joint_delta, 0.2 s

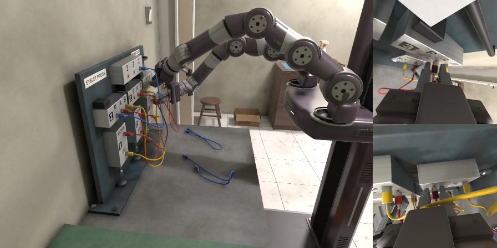R joints 1 70 3 67 -63 -60 119, 715 -29 216, 64 76 -13, -1 -17 -99, 22. L joints -11 54 -8 75 70 22 -32, 711 -15 302, 64 -48 -60, 0 -77 63, 21. Torso joints 684. Base. Camera 428 1015 592, 13 -90 -42, -99 -14 0

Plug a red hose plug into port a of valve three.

R499494502507502503496505 L499498500501499500501503 B500500500
